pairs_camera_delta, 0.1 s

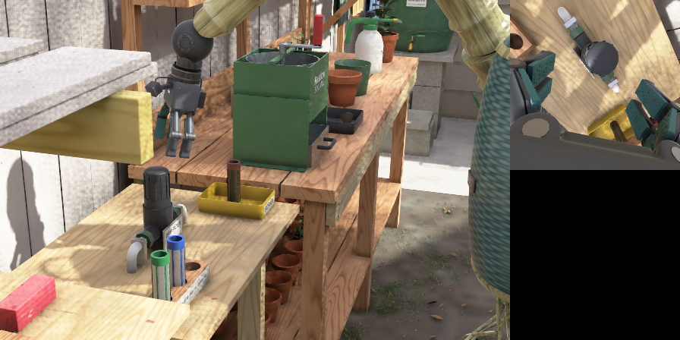R -181 -54 1609, -23 92 32, -33 -38 86, 100. Camera 731, 1 -94 -34

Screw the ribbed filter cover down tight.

position x=+3 y=-3 z=-1 rotation rx=+0.3 ry=-0.5 rz=+1.4
